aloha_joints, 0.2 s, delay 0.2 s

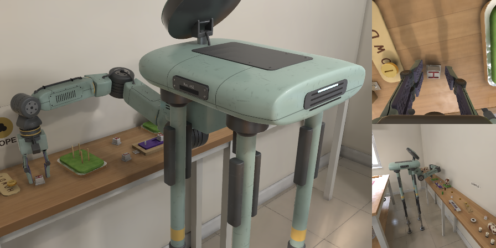R joints 2 105 -87 102 105 -90 112, 544 381 892, -1 0 -100, -21 -98 0, 44. Torso joints 619. Base. Camera -626 729 1554, 70 -60 -40, -65 -76 0
[0.040, 1.828, -1.521, 1.779, 1.841, -1.566, 1.952, 0.37, 0.619, 0.000, 0.000, 0.000]

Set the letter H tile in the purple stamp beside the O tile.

[0.041, 1.828, -1.528, 1.780, 1.839, -1.558, 1.950, 0.17, 0.619, 0.000, 0.000, 0.000]
